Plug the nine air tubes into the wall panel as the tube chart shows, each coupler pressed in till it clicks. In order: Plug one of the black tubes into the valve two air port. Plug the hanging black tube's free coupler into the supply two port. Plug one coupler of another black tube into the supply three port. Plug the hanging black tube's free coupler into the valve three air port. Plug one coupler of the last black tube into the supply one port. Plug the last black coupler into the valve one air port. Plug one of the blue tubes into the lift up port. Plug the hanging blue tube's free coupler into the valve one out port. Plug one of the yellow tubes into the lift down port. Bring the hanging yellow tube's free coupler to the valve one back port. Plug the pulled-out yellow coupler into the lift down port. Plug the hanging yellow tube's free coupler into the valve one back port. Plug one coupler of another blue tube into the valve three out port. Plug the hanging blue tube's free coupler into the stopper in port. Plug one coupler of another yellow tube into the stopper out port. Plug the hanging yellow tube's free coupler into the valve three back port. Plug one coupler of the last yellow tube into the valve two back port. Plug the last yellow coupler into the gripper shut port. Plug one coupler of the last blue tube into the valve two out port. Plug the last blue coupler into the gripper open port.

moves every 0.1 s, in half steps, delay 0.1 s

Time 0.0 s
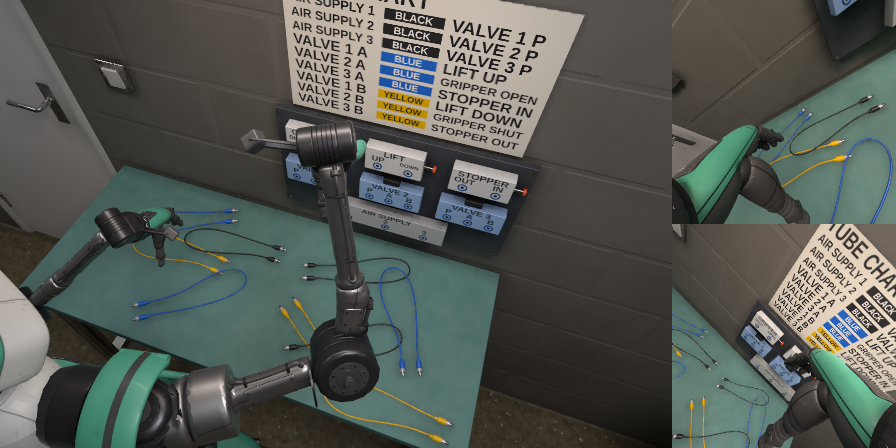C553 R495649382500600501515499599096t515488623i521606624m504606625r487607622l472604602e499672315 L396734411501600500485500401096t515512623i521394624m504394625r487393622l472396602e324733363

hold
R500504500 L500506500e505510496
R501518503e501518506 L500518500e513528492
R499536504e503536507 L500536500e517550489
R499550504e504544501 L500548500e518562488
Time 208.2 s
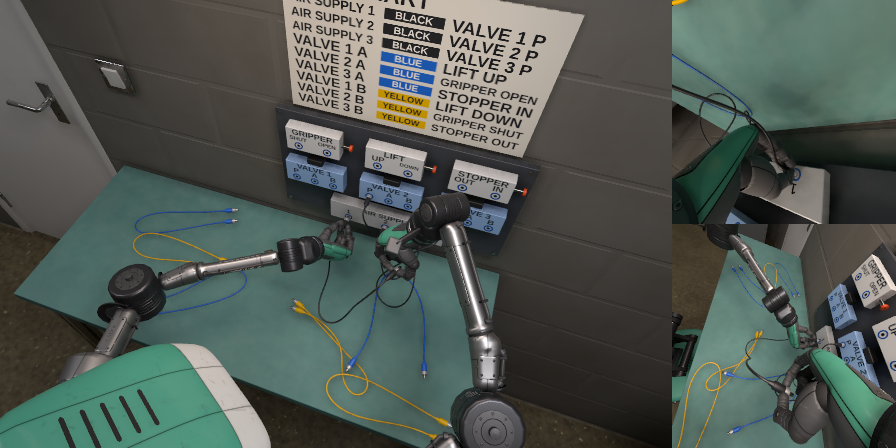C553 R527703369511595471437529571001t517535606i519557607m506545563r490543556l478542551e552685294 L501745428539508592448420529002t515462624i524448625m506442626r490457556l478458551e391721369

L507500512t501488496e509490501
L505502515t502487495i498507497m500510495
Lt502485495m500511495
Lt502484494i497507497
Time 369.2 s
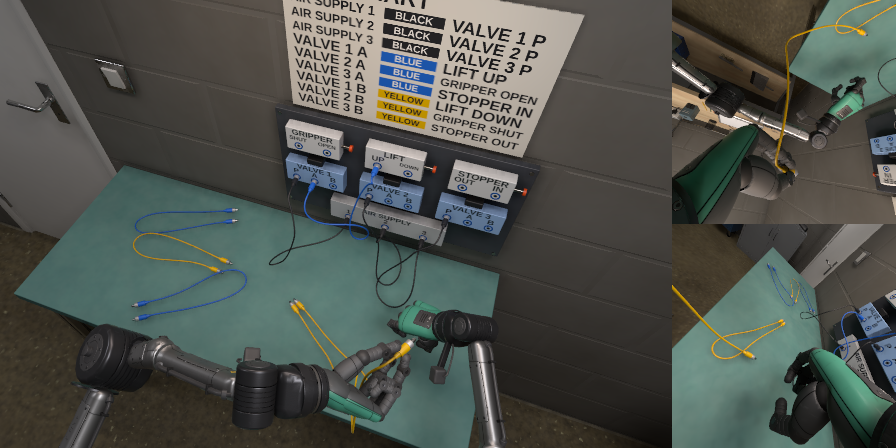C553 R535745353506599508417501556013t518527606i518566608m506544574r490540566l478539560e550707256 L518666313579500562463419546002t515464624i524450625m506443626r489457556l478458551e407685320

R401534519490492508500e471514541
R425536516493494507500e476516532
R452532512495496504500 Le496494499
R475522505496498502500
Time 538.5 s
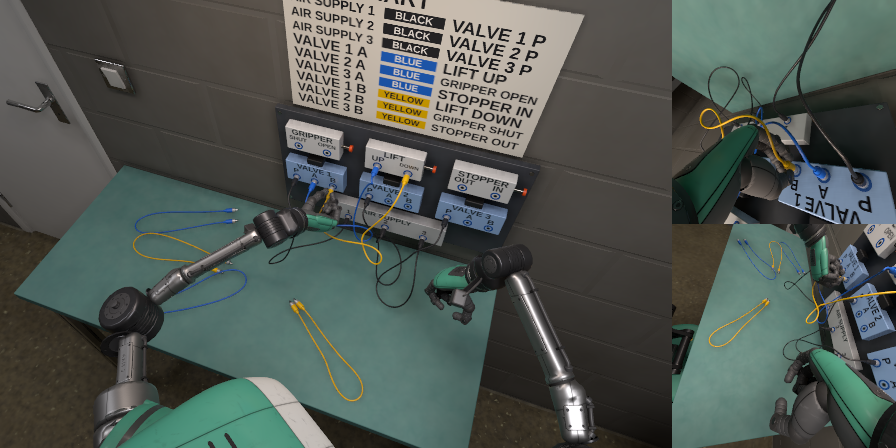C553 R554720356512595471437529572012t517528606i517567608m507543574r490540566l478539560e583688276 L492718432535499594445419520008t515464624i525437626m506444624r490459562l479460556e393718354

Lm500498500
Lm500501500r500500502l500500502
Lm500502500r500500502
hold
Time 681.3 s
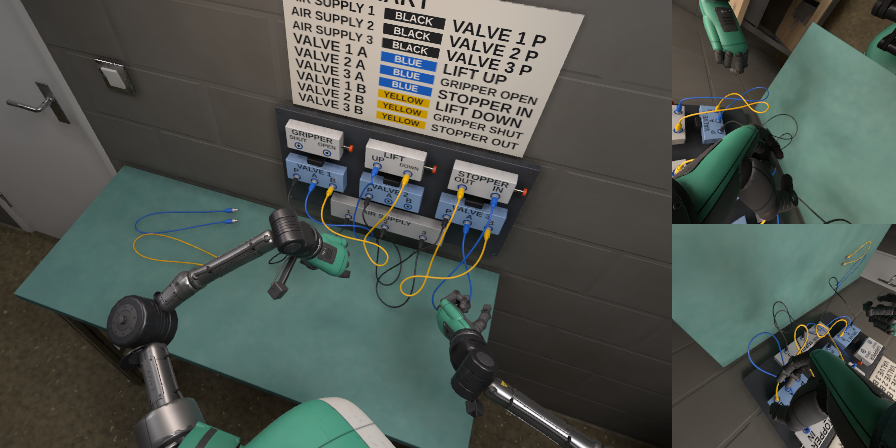C553 R567715358570530565429544555029t515525625i524568625m506569625r490540566l479539559e613696260 L489717381481586546407468520013t517473607i517434608m506456574r490460566l478461560e406702343

R498496492501528527500 L509494489525528502500
R497496491500528529500 L509496489525526502500
R498496492499526528500 L511496490526526500500
R499496494500526526500 L511496490524526499500
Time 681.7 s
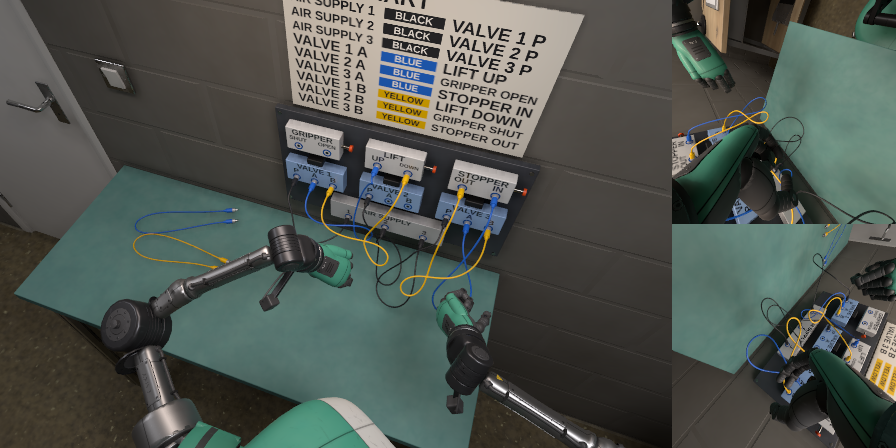C553 R566715356573545551434529569029t515525625i524568625m506569625r490540566l479539559e612696264 L492715380491576565413463532013t517473607i517434608m506456574r490460566l478461560e404703342

R497496493501526527500e495488508 L509496489524526499500
R498496492501526527500 L509496489526528500500
R500496493500526526500 L510496492526528500500
R500496493499528528500 L510496492526526500500e478502486
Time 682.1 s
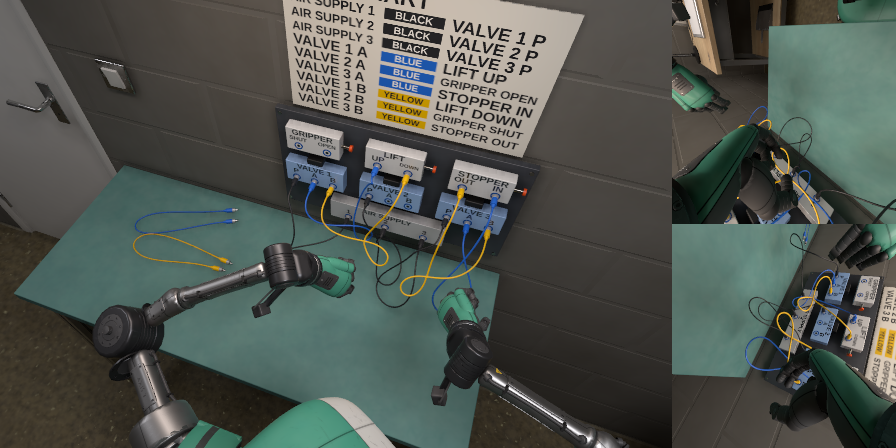C553 R566715354572558539442518579029t515525625i524568625m506569625r490540566l479539559e611694266 L494714378504564577419457540013t517473607i517434608m506456574r490460566l478461560e400705340

R500496493500528529500 L510496492526526500500
R500496493501526527500 L510496492526526500500
R500496493500526526500 L510496492524528499500
R501498491499526528500 L510496492524528499500
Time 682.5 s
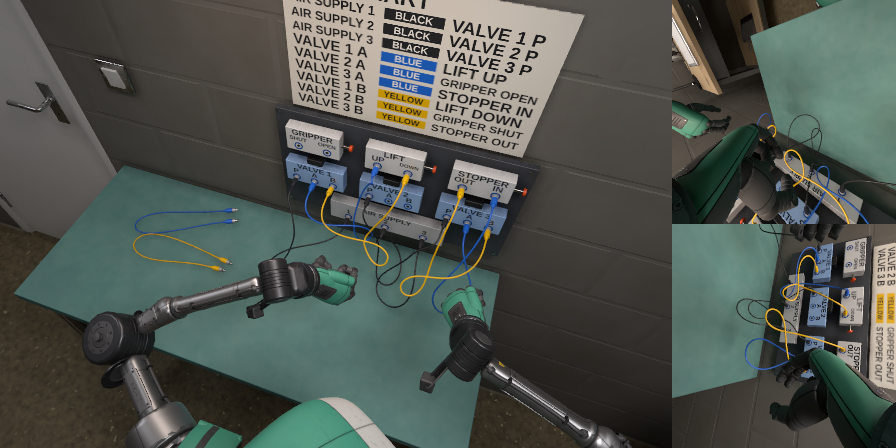C553 R566715352563574524458506591029t515525625i524568625m506569625r490540566l479539559e611694267 L497713377522546586429447546013t517473607i517434608m506456574r490460566l478461560e396706337

R501498491500526529500 L509496494525526502500
R501498491501528527500 L509496494525526502500
R503496492500528526500 L509496494526526500500
R500496493499526528500 L509496494526526500500
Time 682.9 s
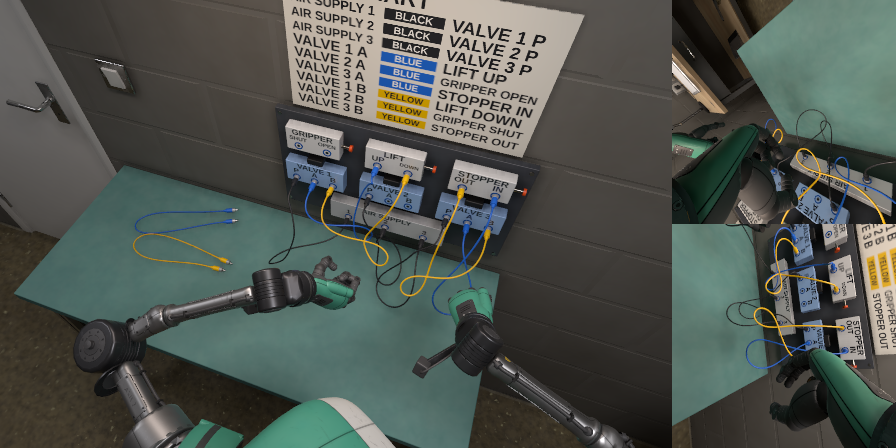C553 R566715350550586513477499597029t515525625i524568625m506569625r490540566l479539559e611694267 L500711375539530587439438549013t517473607i517434608m506456574r490460566l478461560e392708334

R501498491500526529500 L509496494526528500500
R503498492501526527500 L510496495526528500500
R504498491500526526500 L510496495526526500500
R504498491500526526500 L509496497524526499500
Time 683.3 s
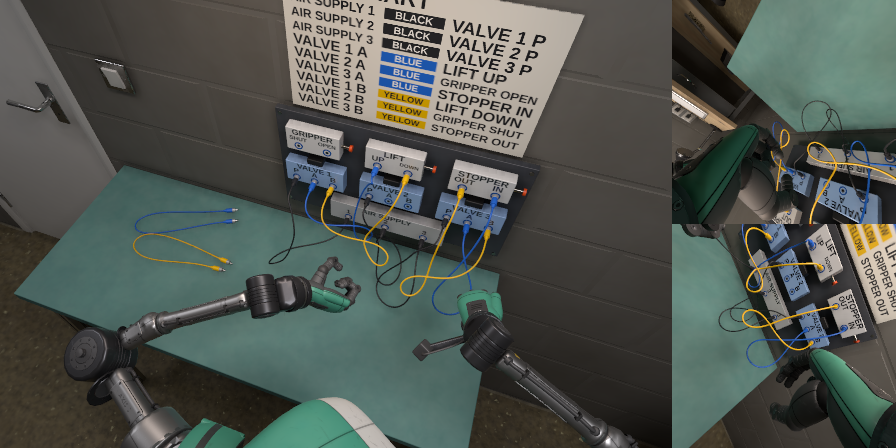C553 R565715348533594505496496600029t515525625i524568625m506569625r490540566l479539559e611695267 L503710374556513582448428547013t517473607i517434608m506456574r490460566l478461560e388709330

R501498491499526528500 L509498497523526501500
R501498491499526528500 L509498497523526501500
R504500491501526527500e506502483 L507496497522522500500
R504500491501526524500e505500484 L503496499512512500500
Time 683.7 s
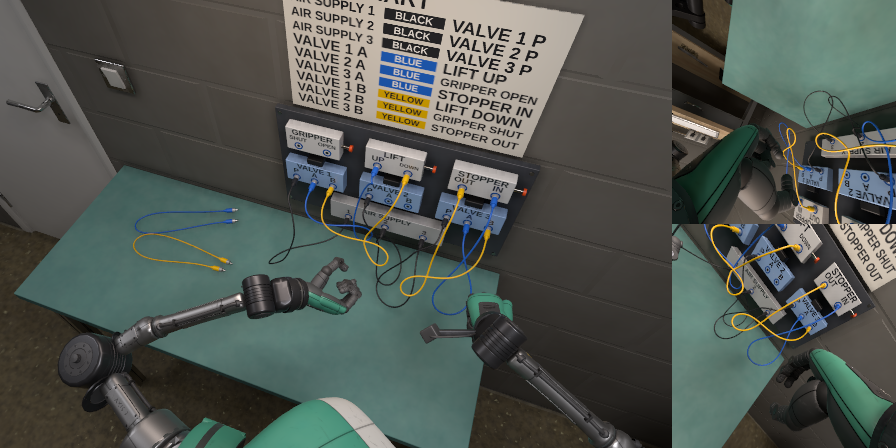C553 R565715346513599500517497599029t515525625i524568625m506569625r490540566l479539559e612697265 L505709373571500571457421543013t517473607i517434608m506456574r490460566l478461560e386710328

R501498491500522522500 L501498498504504501500
R501500496498512513500
R501500498499504504500
hold
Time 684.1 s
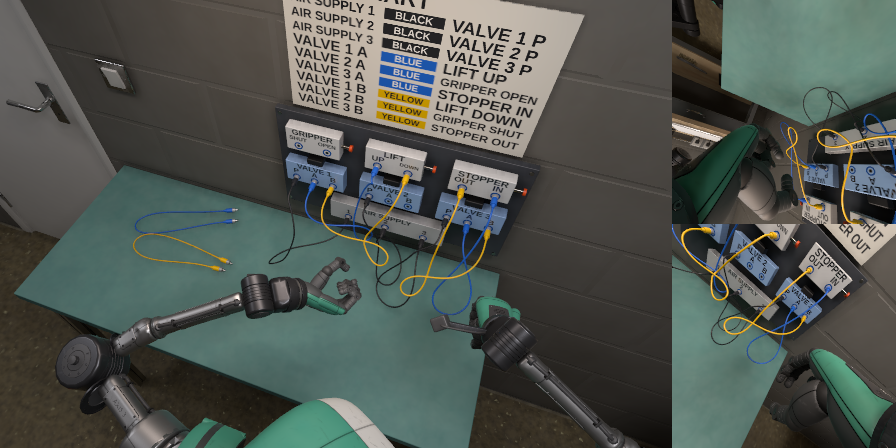C553 R565715344500600500529500596029t515525625i524568625m506569625r490540567l479539559e613697262 L506708373573497568458419541013t517473607i517434608m506456574r490460566l478461560e385710327

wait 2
B500503500
B500508500
B500515500
B499521500
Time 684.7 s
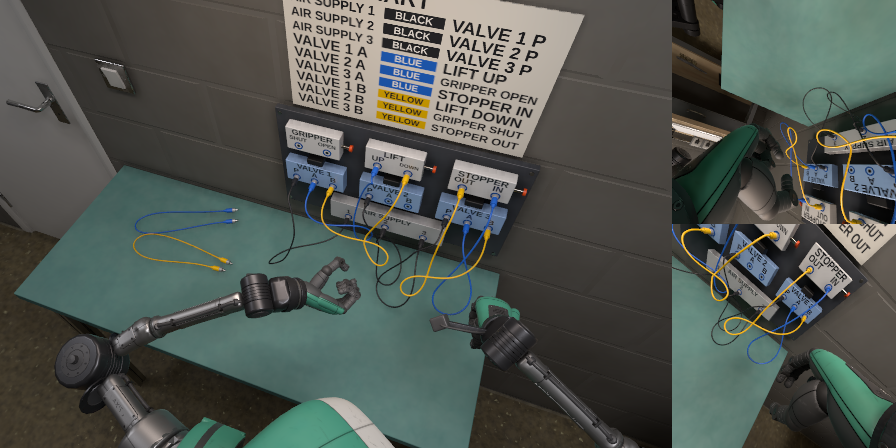C553 R564715344500600500529500596029t515525625i524568625m506569625r490540566l479539559e611697263 L505708373573497568459419541013t517473607i517434608m506456574r490460566l478461560e384710328

B499527499
B499533499
B499539500
B499544500
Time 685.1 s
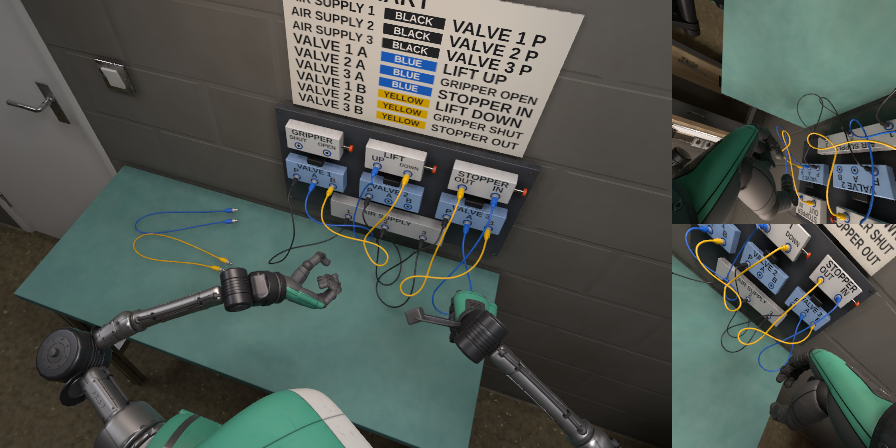C553 R553715348500600500529500596029t515525625i524568625m506569625r490540566l479539559e601697266 L494708376573497568459419541013t517473607i517434608m506456574r490460566l478461560e373710331

B499548499
B498552499
B498556500
B498559500
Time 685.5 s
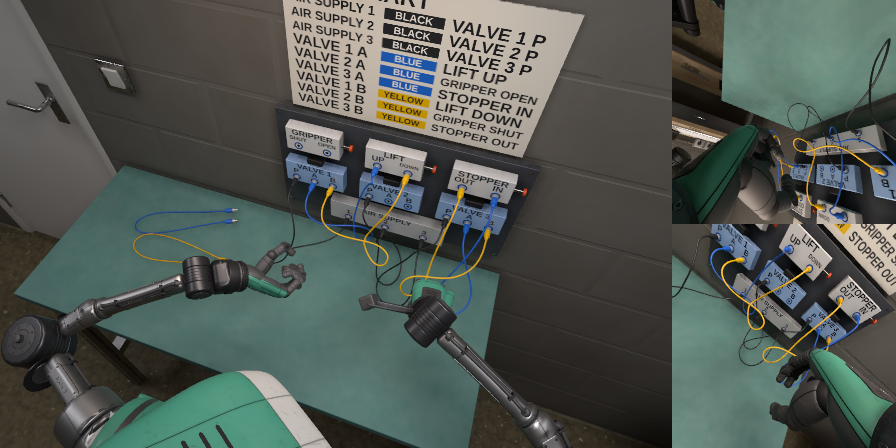C553 R534715354500600500529500596029t515525625i524568625m506569625r490540566l479539559e582697272 L475708383573497568459419541013t517473607i517434608m506456574r490460566l478461560e354710338

B498561499
B498563499
B499564500
B499565500
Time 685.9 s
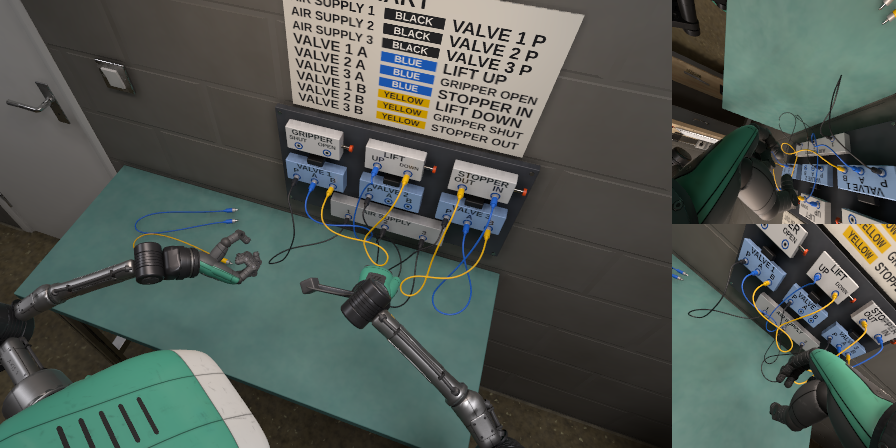C553 R510715362500600500530500596029t515525625i524568625m506569625r490540566l479539559e557697280 L451708391574497568459419541013t517473607i517434608m506456574r490460566l478461560e330710346

B498565499
B498564499
B498562500
B498560500
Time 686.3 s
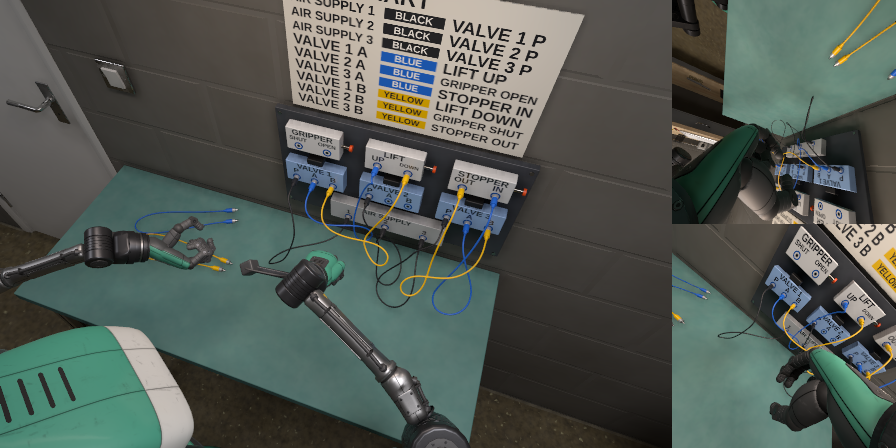C553 R483715371500600500530500595029t515525625i524568625m506569625r490540566l479539559e531697289 L424708400574497568459419542013t517473607i517434608m506456574r490460566l478461560e304710355

B498558499
B499555499
B499551500
B499547500
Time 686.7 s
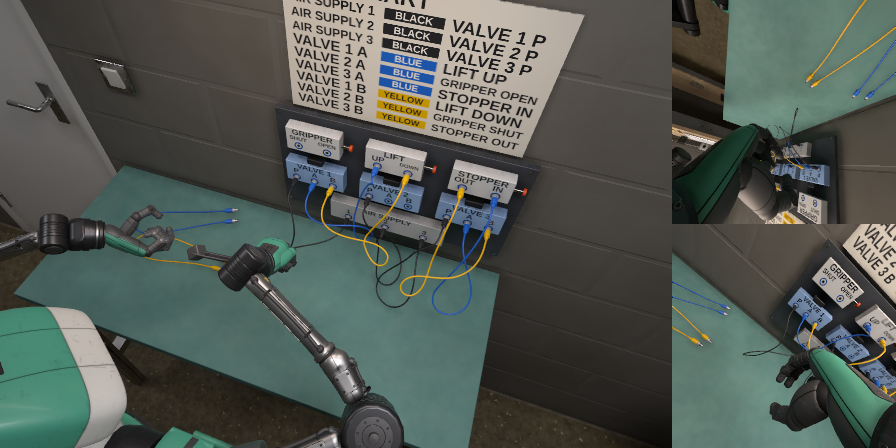C553 R460715379500600500530500595029t515525625i524568625m506569625r490540567l479539559e507697297 L401708408574497567459419542013t517473607i517434608m506456574r490460566l478461560e280710363

B499542499
B499537499
B499531500
B499525500
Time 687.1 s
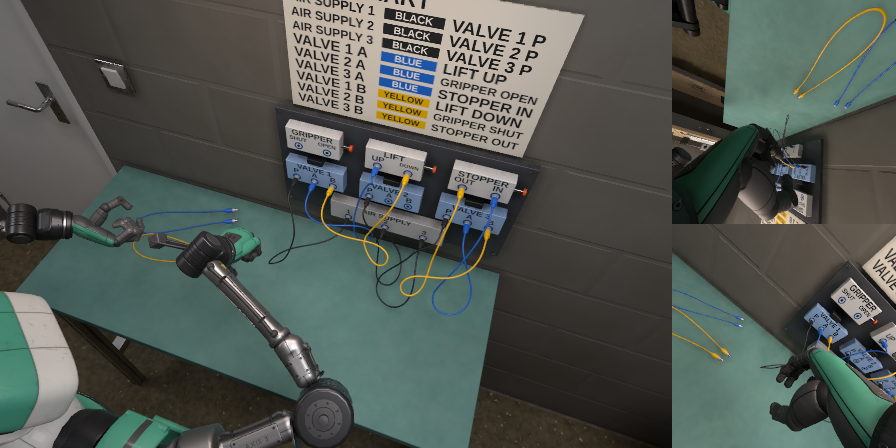C553 R442715385500600500530500595029t515525625i524568625m506569625r490540566l479539559e490697302 L383708414574497567459419542013t517473607i517434608m506456574r490460566l478461560e263710369

B499519500
B499513500
B500507500
hold
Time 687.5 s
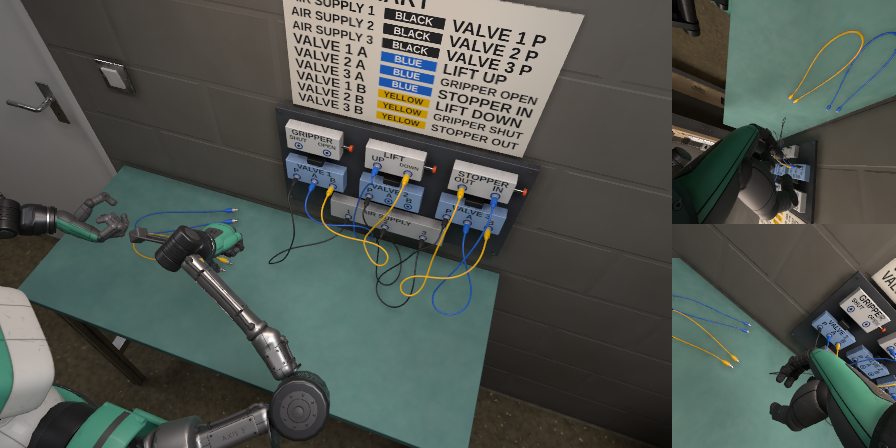C553 R434715387500600500530500595029t515525625i524568625m506569625r490540566l479539559e482697305 L375708417574497567459419542013t517473607i517434608m506456574r490460566l478461560e254710372

hold
hold
hold
hold
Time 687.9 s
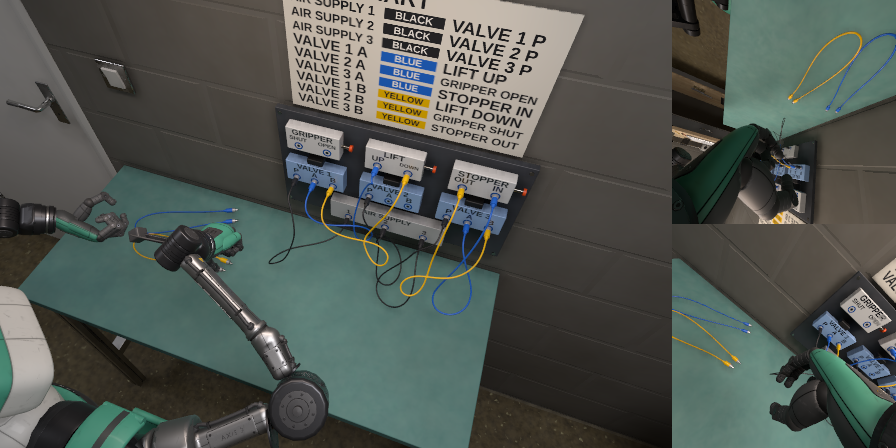C553 R434715388500600500530500595029t515525625i524568625m506569625r490540566l479539559e481697305 L375708417574497567459419542013t517473607i517434608m506456574r490460566l478461560e254710372

hold
hold
hold
Rt500498500i500503501m500499500
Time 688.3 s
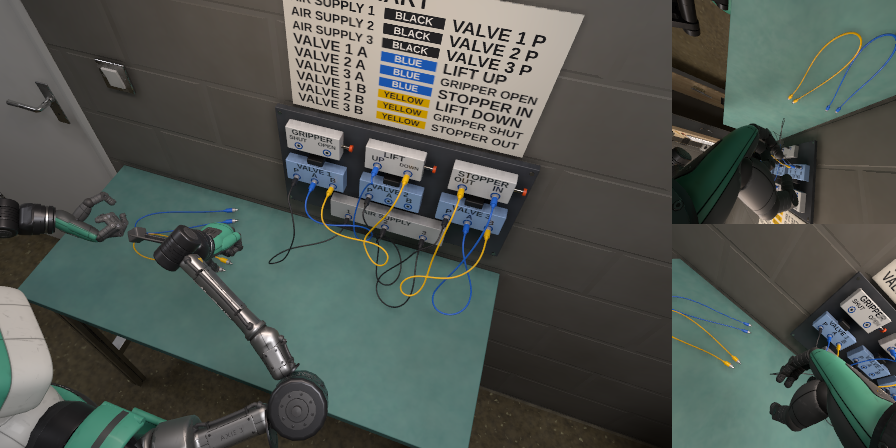C553 R434715388500600500530500595029t515525625i524568625m506569625r490540566l479539559e481697305 L375708417574497567459419542013t517473607i517434608m506456574r490460566l478461560e254710372

Rt499490501i498512502m499490494
Rt499477501i495523501m499479477
Rt500472499i495530498m500479462
Rt501474497i495524496m500486463
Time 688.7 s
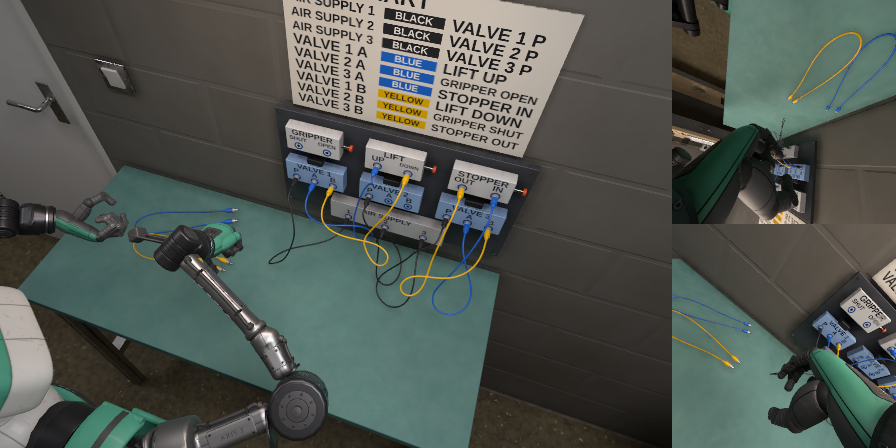C553 R434715387500600500530500595039t514515626i522581627m506557616r490540566l479539559e481697305 L375708417574497567459419542013t517473607i517434608m506456574r490460566l478461560e254710372

Rt501483497m500497477
Ri496505498m501498490
Ri498502500m501499494
Rm501499496
